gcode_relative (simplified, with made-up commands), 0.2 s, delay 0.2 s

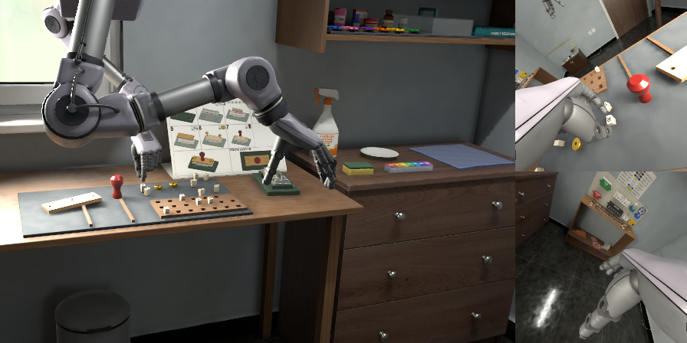R 385 -348 1072, 0 0 -100, 100 0 0, 96, tips 15 -12 123, 26 105 124, 5 106 125, -16 106 122, -40 102 103. L 64 335 861, 0 0 -100, -47 88 0, 11, tips 15 -28 125, 22 -65 126, 5 -43 74, -11 -40 66, -27 -38 60. Base. Camera 127 -1410 1413, 16 94 -29, 99 -15 6

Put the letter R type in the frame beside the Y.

T2 G91 G1 X2.6 Y-3.1 Z-5.4 A0.0 B0.0 C0.0 S11.0
